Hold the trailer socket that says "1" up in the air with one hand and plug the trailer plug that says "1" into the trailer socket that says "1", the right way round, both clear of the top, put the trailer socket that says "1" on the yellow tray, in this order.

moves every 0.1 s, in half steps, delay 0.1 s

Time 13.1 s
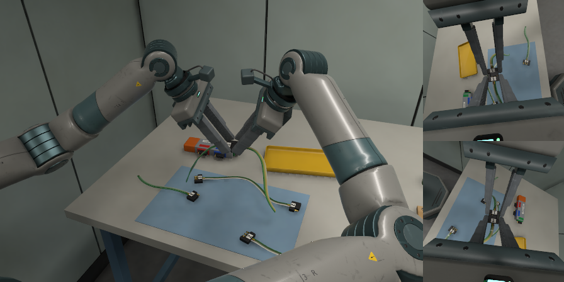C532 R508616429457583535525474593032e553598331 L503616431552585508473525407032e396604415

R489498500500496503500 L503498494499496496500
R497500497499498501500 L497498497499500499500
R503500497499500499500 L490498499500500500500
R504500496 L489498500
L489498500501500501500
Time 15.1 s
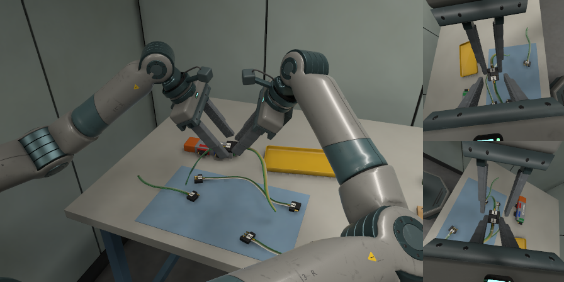C532 R508616429455583534524474594032e553598331 L502616430553584509476525406060e396606415

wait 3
L497498497
hold
hold
R501498501500506500500 L490484496
R506496506501512501500 L483470494
R514494511501522501500 L472444494
R521492516501532504500 L462426493
R527492521503540506500 L455408491
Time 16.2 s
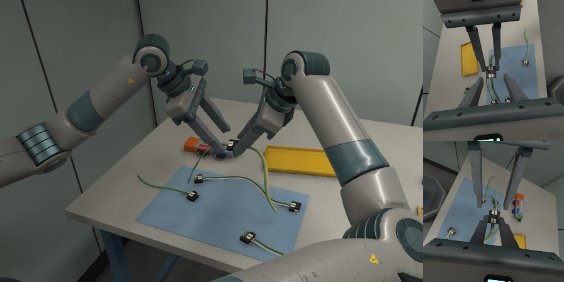C532 R510616430458582538532474591032e553599330 L500611430553584510476526406060e395604416

R530494524503544506500e509498483 L451402490e477428523
R530496524503544506500 L451402490501500501500e470420524
R528496526503544506500 L452408491e460412525
R530496527503544506500 L462428490e470426518
R530498527503546506500 L472448494e476442513
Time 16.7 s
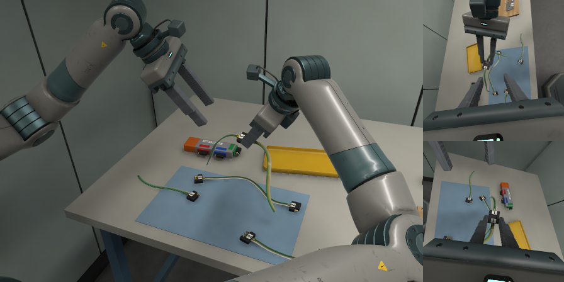C532 R517615436469580552561475575032e555598326 L490591428552584510476526407060e389589421

R530500527501546507500 L484470496e489466506
R530498527503544506500 Le494480503
R530500527503544506500
R530500527503544506500
R528500526503546506500
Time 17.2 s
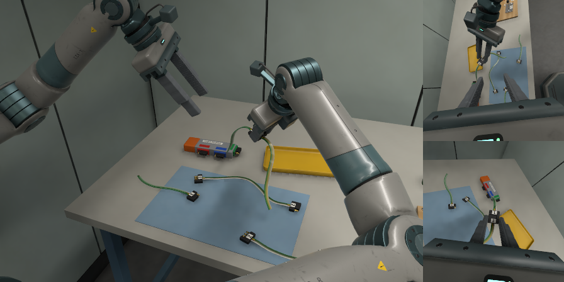C532 R524616442485578561584478550032e555599326 L487586427552585510476526406060e385581423

R528498526503546506500
R530498524503544506500
R530500524503544506500
R530502524501544504500
R530500524501546504500
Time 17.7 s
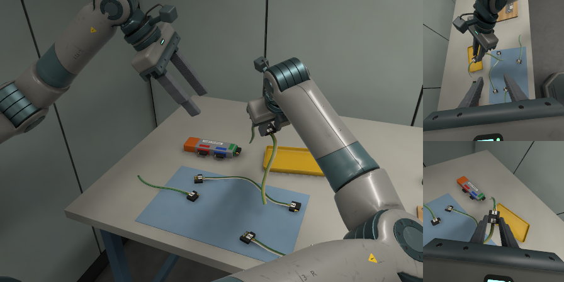C532 R531616448502577564597482518032e553599330 L487586428552585510476526406060e385581423

R530500524503546506500
R530500521503546506500
R530500521503544506500
R530500521503544506500
R528500523501544504500
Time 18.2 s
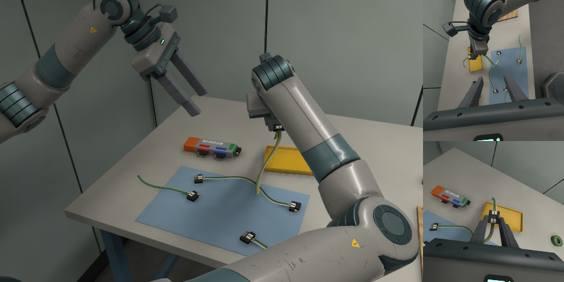C532 R538617453521576561598486484032e549600337 L487586428552585510476526406060e385581423

R528502523501546504500
R527502521501546504500
R528504520503546506500e469492545
R530506518503544506500
R530506518503544506500
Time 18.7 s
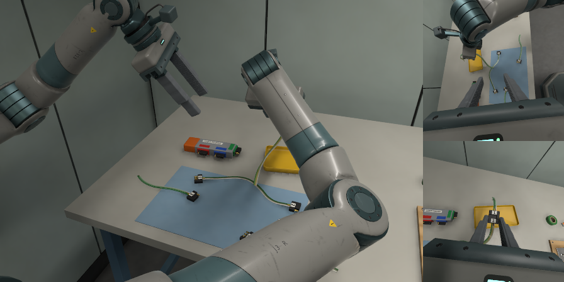C532 R545619458537577552587491452032e543599347 L487586428552585510476526406060e385581423

R527508518503544506500
R527512518503544506500
R528514520501544504500
R528518520501546504500
R528524520501546504500
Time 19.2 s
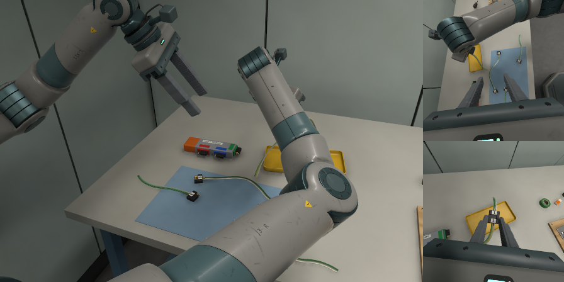C532 R552622463548579538566496425032e535597356 L487586428552585510476526406060e385581423

R528534520503544506500
R528554520503542503500
R528576520503536503500
R524596518501528501500
R521606516501518501500
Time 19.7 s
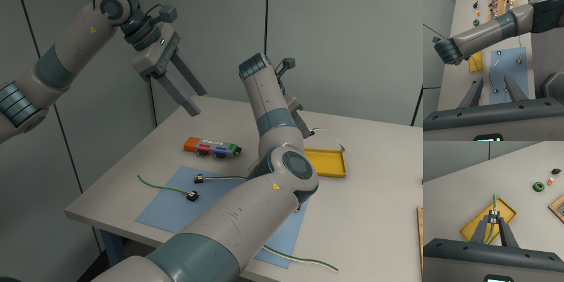C532 R559633468555581522539499408032e523597368 L487586428552585510476526406060e386581423

R517602511501510501500
R513588507503506500500
R504568504
R500552500
R499532499500500500500
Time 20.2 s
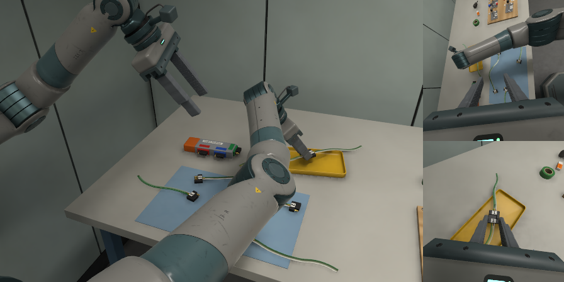C532 R563654470556581519532500405032e514603372 L487586428552585510476526406060e386581423

R497520497
R497510497
hold
hold
hold
hold
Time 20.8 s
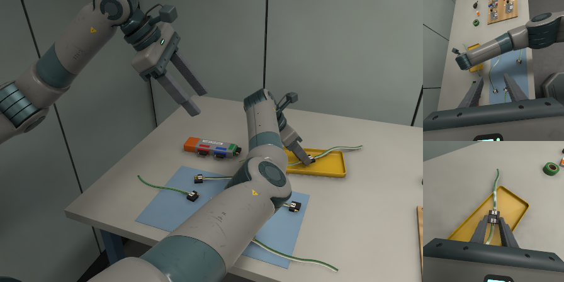C532 R563658470556581519532500405032e513605373 L487586427552585510476526406060e386581423

R497498497500500500516
hold
hold
hold
hold
hold
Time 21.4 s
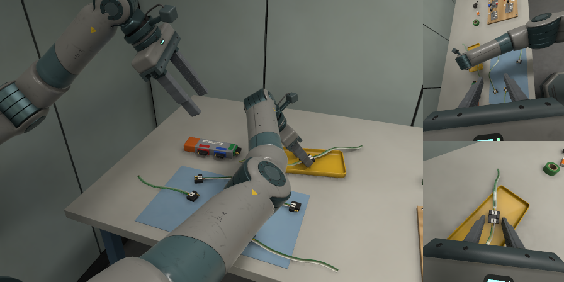C532 R563658470556581519532500405048e513605373 L487586428552585510476526406060e386581423

hold
R496496496
R497496494
R497496494
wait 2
R494484497e494486506
R493472496e499480507
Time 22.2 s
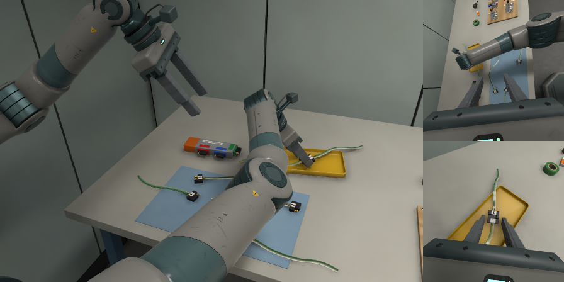C532 R563658470556581519532500405048e513605373 L487586428552585510476526406060e386581423

R492446494
R486430491
R480408491
R475398489
R472398489
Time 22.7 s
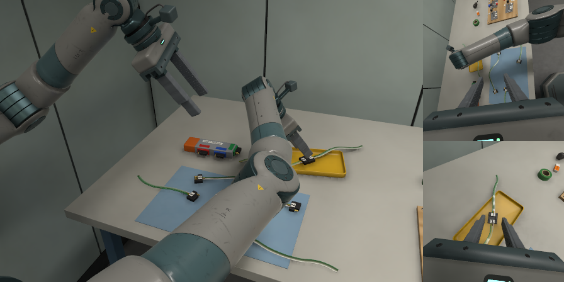C532 R561647469556581519532500405048e516601372 L487586428552585510476526406060e386581423

R472408489
R476428490
R483450491
R490472496
R494488497
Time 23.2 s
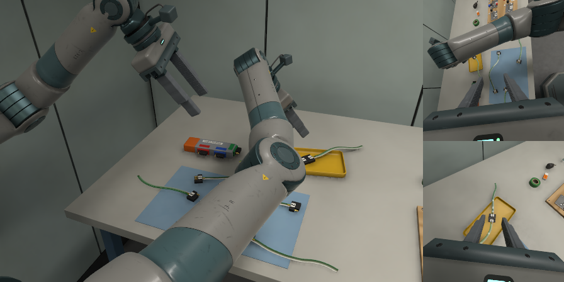C532 R556629468556581519532500405048e518594372 L487586428552585510476526406060e386581423

R497494497
hold
hold
hold
hold
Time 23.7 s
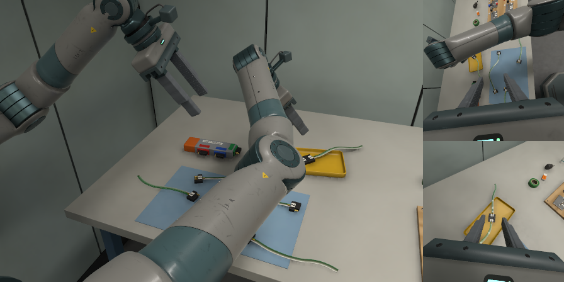C532 R556628468556581519532500405048e518593372 L487586428552585510476526406060e386581423

hold
hold
hold
hold
hold
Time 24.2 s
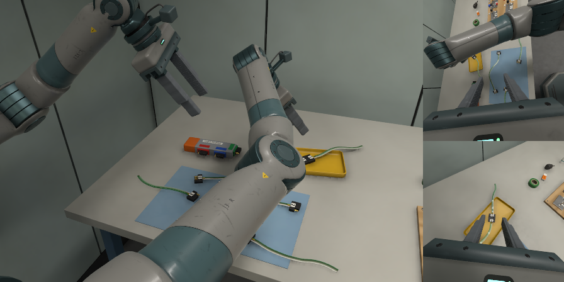C532 R556628468556581519532500405048e518593372 L487586428552585510476526406060e386581423

done
